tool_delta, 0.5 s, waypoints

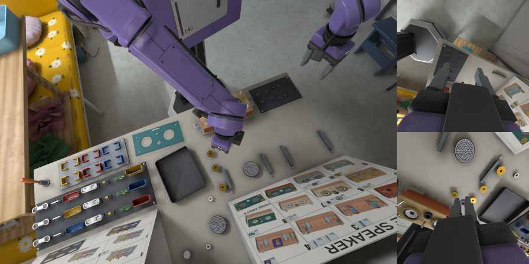R 21 592 186, 1 100 -1, -42 -1 -91, 13. L 314 543 415, 0 100 0, 58 0 -81, 63. Base. Camera 685, -10 93 36, 99 11 0

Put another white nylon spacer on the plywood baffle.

R374408463500499499488 L500500500500500500500 B500500500
